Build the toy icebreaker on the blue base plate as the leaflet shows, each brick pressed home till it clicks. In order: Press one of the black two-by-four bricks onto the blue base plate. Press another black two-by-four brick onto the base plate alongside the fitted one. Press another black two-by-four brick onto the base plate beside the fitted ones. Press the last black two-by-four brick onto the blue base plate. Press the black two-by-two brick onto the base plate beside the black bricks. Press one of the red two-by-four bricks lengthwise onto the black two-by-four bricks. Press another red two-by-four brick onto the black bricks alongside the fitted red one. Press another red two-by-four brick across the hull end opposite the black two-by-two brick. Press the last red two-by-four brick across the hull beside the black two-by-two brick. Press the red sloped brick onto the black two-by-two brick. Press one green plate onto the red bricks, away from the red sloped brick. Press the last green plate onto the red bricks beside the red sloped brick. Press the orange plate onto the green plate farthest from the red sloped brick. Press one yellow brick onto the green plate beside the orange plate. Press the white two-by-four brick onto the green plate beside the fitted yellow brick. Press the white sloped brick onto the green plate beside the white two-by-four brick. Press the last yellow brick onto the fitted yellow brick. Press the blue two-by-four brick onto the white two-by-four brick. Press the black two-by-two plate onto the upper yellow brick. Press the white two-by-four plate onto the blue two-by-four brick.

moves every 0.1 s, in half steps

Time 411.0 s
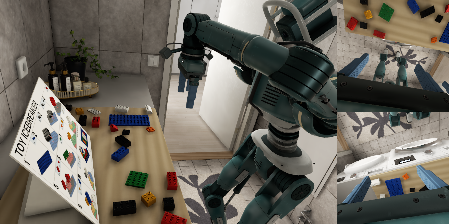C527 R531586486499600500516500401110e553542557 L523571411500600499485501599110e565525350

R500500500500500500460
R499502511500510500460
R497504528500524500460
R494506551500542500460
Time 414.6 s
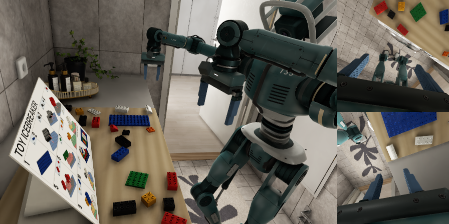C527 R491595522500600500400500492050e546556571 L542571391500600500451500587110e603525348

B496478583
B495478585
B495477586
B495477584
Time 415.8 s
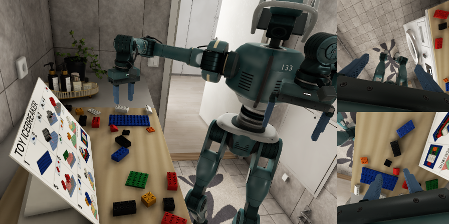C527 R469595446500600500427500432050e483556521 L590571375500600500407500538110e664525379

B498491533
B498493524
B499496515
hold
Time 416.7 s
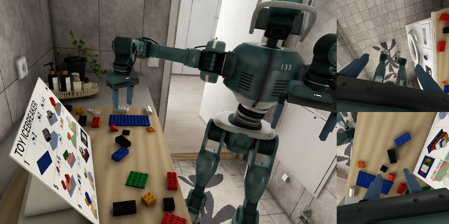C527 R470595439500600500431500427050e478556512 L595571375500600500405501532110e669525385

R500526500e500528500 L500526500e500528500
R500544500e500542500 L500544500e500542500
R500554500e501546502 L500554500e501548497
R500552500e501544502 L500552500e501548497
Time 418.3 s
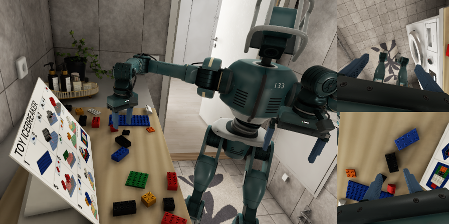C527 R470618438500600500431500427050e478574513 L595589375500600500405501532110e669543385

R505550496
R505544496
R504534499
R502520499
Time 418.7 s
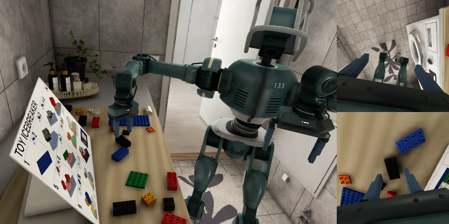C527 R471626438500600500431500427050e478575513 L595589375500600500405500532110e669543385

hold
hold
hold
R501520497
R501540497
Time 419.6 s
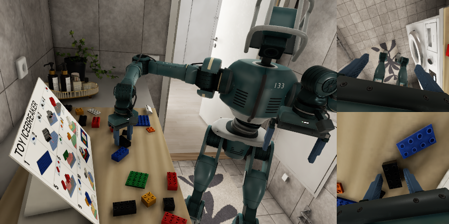C527 R471635438500600500431500427050e478575513 L595589375500600500405500532110e669543385

hold
R500500500500500500472
hold
R500500500
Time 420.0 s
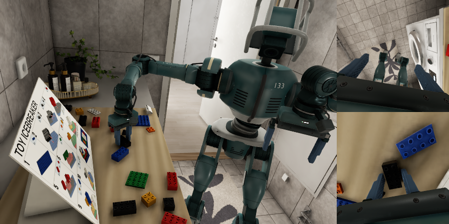C527 R471636437500600500431500427036e478575513 L595589375500600500405500532110e669543385

hold
hold
hold
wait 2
R502478512500490500500
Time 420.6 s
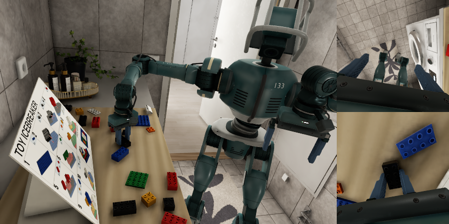C527 R471635438500600500432500427030e478575513 L595589375500600500405500532110e669543385

R508456529500478500500
R513448559500464500500
R518458587500456500500
R522468602500452500500e549514595
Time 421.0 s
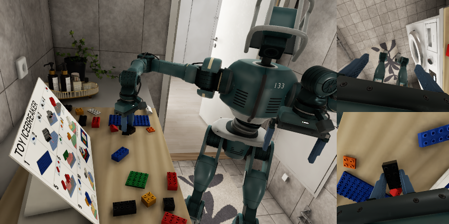C527 R474626452500600499454499411030e482575524 L595589375500600500405500532110e669543385

R524478608502450499500e558520599
R524490610502450499500e569524593
R524498608502450499500
R524506604501452497500
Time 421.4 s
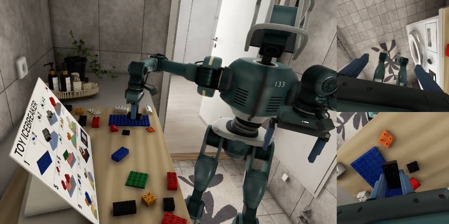C527 R478624474499600500488500401030e496579544 L595589375500600500405500532110e669542385

R522512596502456499500
R518518578500462500500e576510557
R513526563500468500500e565512544
R506530538502478499500e541512527
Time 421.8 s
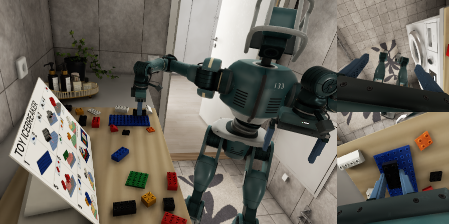C527 R482628490500600500513500401030e512582557 L595589375500600500405500532110e669544385

R504526518502486499500
R502518506
hold
hold
hold
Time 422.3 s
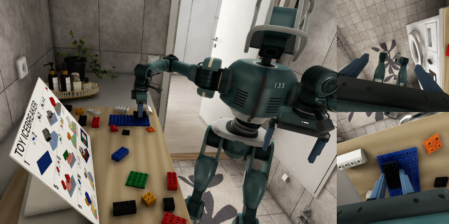C527 R482631491500600500518500402030e515582559 L595589375500600500405501532110e669543385

R499504496498500501500
R498506494
R499508496
R499506498
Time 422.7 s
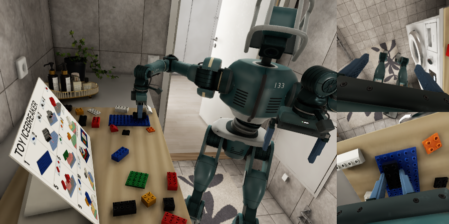C527 R482633490500600499518500402030e515582559 L595589375500600500405500532110e669543385

R500506500
R500506500
R500512500
R500518500499500498500
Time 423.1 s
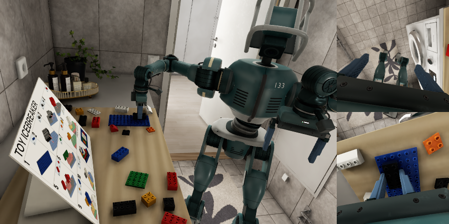C527 R482634490499600499518500402030e515582559 L595589375500600500405500532110e669543385

R500524500
R500530500
R500526500
hold
hold
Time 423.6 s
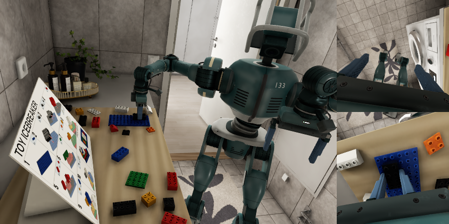C527 R482634490499600499518499402030e514582559 L596589375500600500405500532110e669543385

R500514500
R500502500
R500500500
R500500500500500500510e499506498
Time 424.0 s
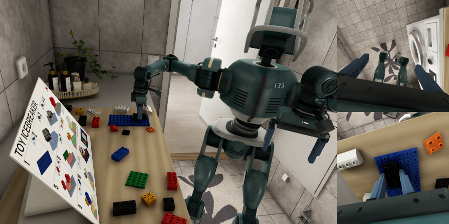C527 R481634490500600499518499402030e515582559 L595589375500600500405501532110e669543385

R502500499500500500509
hold
hold
R500496500
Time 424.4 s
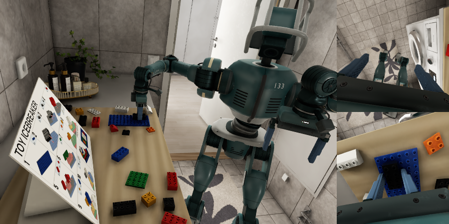C527 R482634490499600499518499402039e515582559 L595589375500600500405500532110e669543385

R501474496500502500500
R499454485500506500540
R501450451500518500540e450494470
R501458413500530500539e415494442
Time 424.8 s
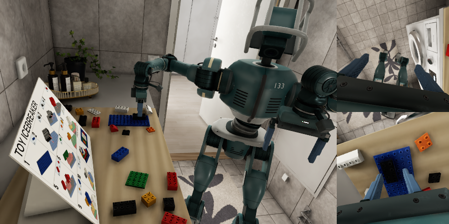C527 R482627486499600499512499401052e510581556 L595589375500600500405500532110e669543385

R501468390500536500500e400488422
R502478386500538500500e403482412
R502486386500538500500e411482399
R503488383499538498500
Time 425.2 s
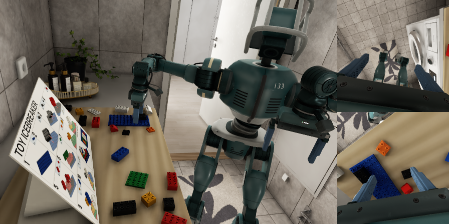C527 R483622466499600500489499401082e490578537 L595589375500600500405501532110e669544385

R501488384500538500500
R502494386500538500500
R502494386498536501500
R504494385498536501500
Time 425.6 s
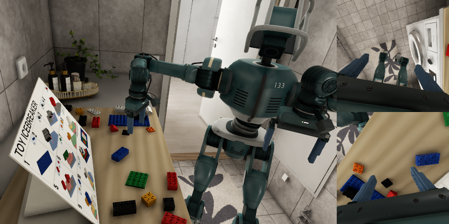C527 R483620442500600500463500407082e478574514 L595589375500600500405501532110e669543385

R504496385498538501500
R502498386500538500500
R501500384500538500500
R501500384498536501500
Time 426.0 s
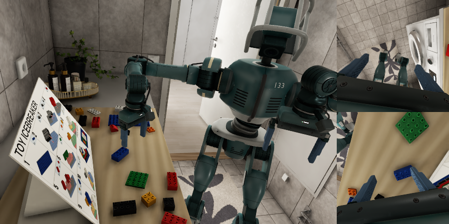C527 R485619415500600501436501423082e475572489 L595589375500600500405501532110e669543385

R501502384499536503500e513486392
R502502386499538503500
R501504384499538503500
R500506386498536501500
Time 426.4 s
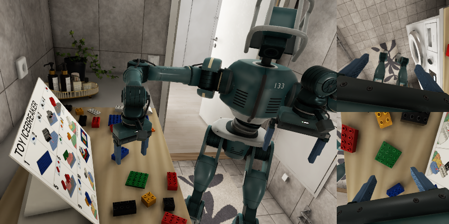C527 R486619391500600501418500442082e480570466 L595589375500600500405501532110e669543385

R500510386498536501500
R499512391498536501500
R499516401498532501500
R499520416498528501500
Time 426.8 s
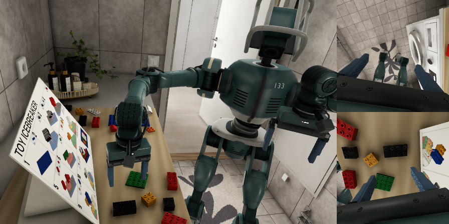C527 R487622368500600500406501465082e492571443 L595589375500600500405501532110e669543385

R499526441501520502500
R496528463499514503500
R495518485
R496508495
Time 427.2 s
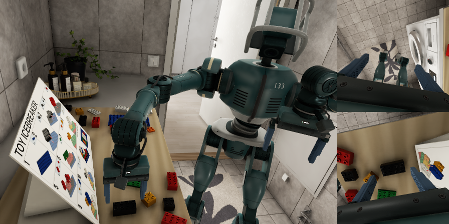C527 R487627359500600500403500475082e502573433 L595589375500600500405501532110e669543385

R497500499500500500500
hold
hold
R500520500
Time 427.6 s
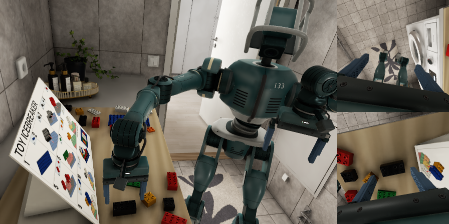C527 R487627359500600500403500476082e502573433 L595589375500600500405500532110e669543385

R501540497
R501546497
R500536500
R500520500
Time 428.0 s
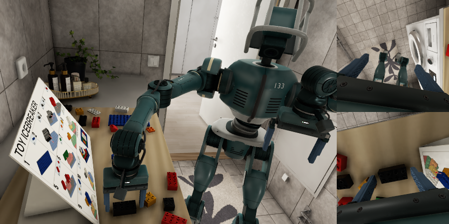C527 R487634359500600500403500476082e503577432 L595589375500600500405500532110e669543385

hold
hold
R500500500500498500472
hold
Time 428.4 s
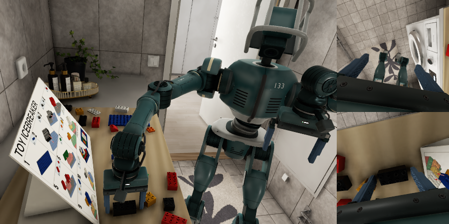C527 R487635359500600500403500475078e503577432 L595589375500600500405500532110e669543385

hold
hold
hold
hold
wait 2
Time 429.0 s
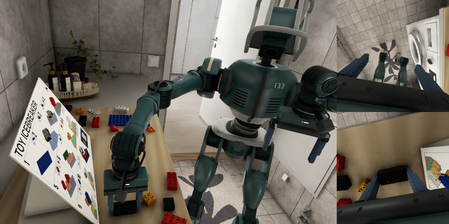C527 R487635359500600500403500475062e503577432 L595589375500600500405500532110e669543385

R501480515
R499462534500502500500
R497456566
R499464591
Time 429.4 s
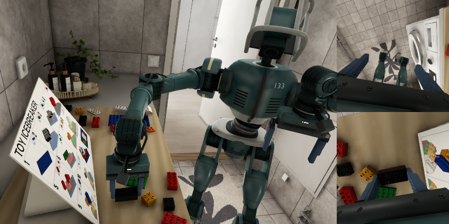C527 R487629368499600500403499476062e494574441 L595589375500600500405500532110e669543385

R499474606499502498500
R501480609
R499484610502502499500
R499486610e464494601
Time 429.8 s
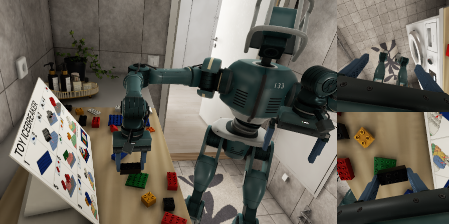C527 R486625388499600499403499477063e480573463 L595589375500600500405500532110e669543385

R500490612502502499500e472492604
R500492612501502497500
R500494612501502497500
R498494613
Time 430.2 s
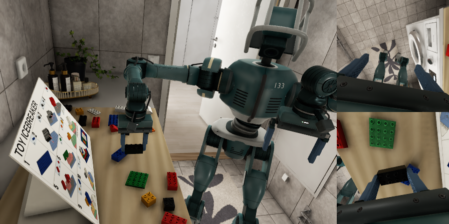C527 R485623414500600499402500478062e475572486 L595589375500600500405500532110e669543385

R499494610502502499500
R499496610
R499500610502502499500
R498500613501502497500
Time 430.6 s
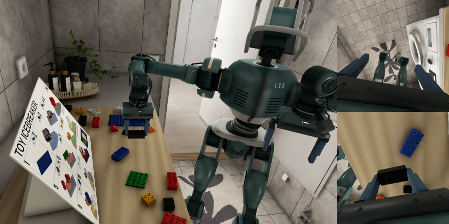C527 R485623437500600500402500479062e477574509 L595589375500600500405500532110e669543385

R498500613501502497500
R499504610502502499500e548514606
R499508610502502499500e558518603
R498508608502502499500e565518599
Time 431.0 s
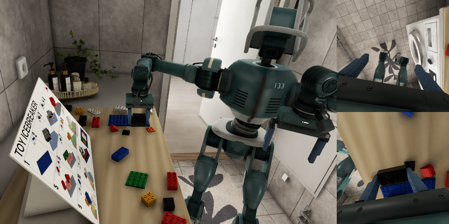C527 R484623457500600500402500481062e487577532 L595589375500600500405500532110e669543385

R499512604e571512592
R498516596502502499500e574514583
R498520577
R500526557
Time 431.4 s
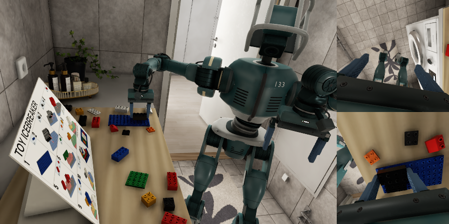C527 R483627478501600500402501482062e501579549 L595589375500600500405500532110e669542385

R501532534
R499528515
R499518504
hold
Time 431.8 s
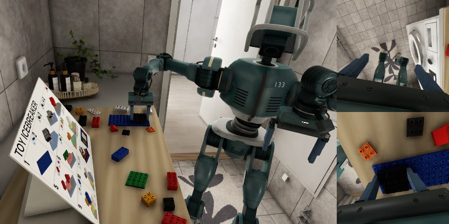C527 R483632481501600501402501482062e505579553 L595589375500600500405500532110e669543385

hold
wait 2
R499502504498502501500
R497504511
R499504509
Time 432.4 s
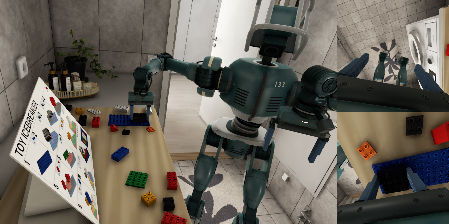C527 R483632482501600500402500483062e507579554 L595589375500600500405500532110e669543385

R499504504
R500506500
R500508500
R500512500
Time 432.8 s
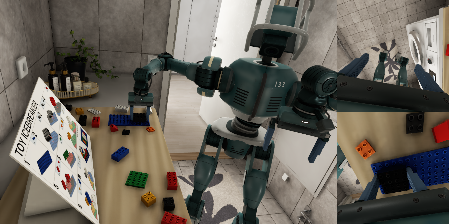C527 R483634482501600500402501483062e507579554 L595589375500600500405500532110e669543385

R500516500
R500522500
R500528500
R500526500
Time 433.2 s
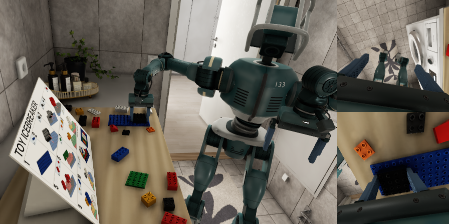C527 R483634482500600500402500482062e507579554 L596589375500600500405500532110e669543385

hold
hold
R498512501
R500502500
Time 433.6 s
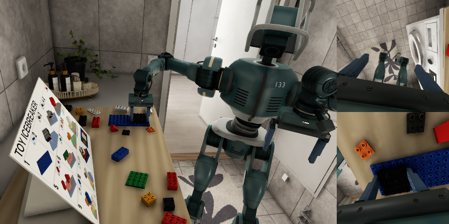C527 R483634482500600500402500483062e507579554 L595589375500600500405500532110e669543384

R500500500500500500500
R500500500500500500510
R500500500500500500509
hold
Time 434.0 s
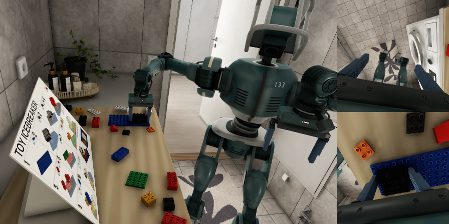C527 R483634482500600500402500483071e507578554 L595589375500600500405500532110e669543385

hold
R500496500e499508498
R498476501500502500500
R490456501497508499474
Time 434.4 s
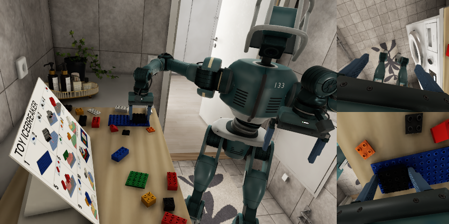C527 R482631482500600500401500484067e507579554 L595589375500600500405501532110e669543385

R460448507496524499500
R428452511492542501500e491504491
R401462514490552501500e485506488
R391474515490554501500e477506480
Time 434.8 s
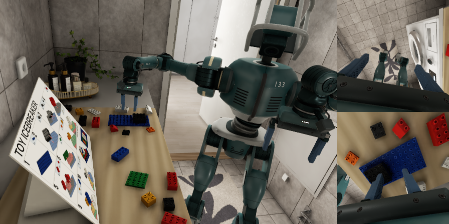C527 R467622485499600494401500514045e505580553 L595589375500600500405500532110e669543385

R386482517491554503500
R384486518491556505500
R384490518491556505500e467498471
R382492518492556507500
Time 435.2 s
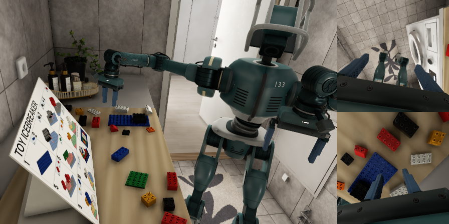C527 R442619488494599488414501551045e499579547 L595589375500600500405500532110e669543385

R380496519492556509500
R380498519493554511500
R378500520493556511500e459492453
R380504519495556510500e456496443
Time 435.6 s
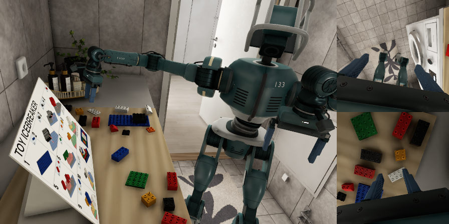C527 R421618491485598487437501577045e491577539 L595589375500600500405500532110e669543385

R380508521496556512500
R385512522498552513500
R397518520499548511500
R413522517499542511500
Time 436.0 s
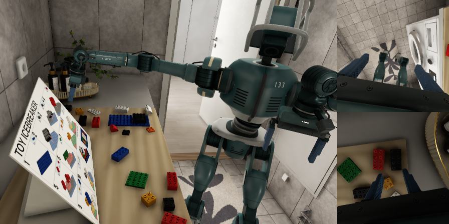C527 R398621495475596491470501595045e482575524 L595589375500600500405500532110e669543385

R439528512499532509500
R461530509500522506500
R480520504502512506500
hold
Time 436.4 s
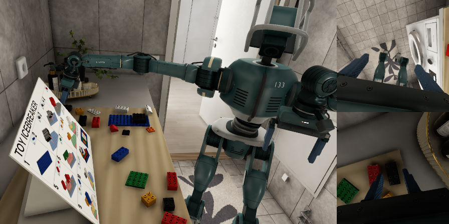C527 R388626496470595496487500599045e479574515 L595589375500600500405500532110e669543385

hold
hold
R500524494500500500496
R501544491
